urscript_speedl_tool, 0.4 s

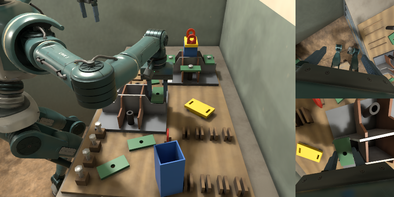R 14 452 632, 0 100 0, -99 0 11, 43. L -302 282 1076, 0 100 0, 68 0 -73, 110. Base. Camera 549, -3 60 80, 100 5 0

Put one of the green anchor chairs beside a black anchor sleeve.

speedl(in_tool([0.001, -0.001, 0.019, 0.00, 0.00, 0.00]), a=5) # right
rq_move(177) # right
speedl(in_tool([0.000, 0.000, 0.000, 0.00, 0.00, 0.00]), a=5) # left
rq_move(0) # left
set_base([0.000, 0.000, 0.000])
